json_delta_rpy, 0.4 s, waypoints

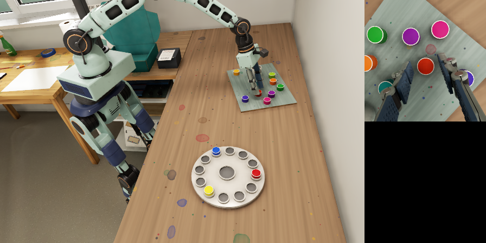R 630 346 56, 29 0 -96, -1 -100 0, 45. Base. Camera 928 -554 745, -49 56 -67, 83 52 -17

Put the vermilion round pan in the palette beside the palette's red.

{"arm": {"position": {"x": 0.1, "y": 0.5, "z": -8.3}, "grip": 0.16}}
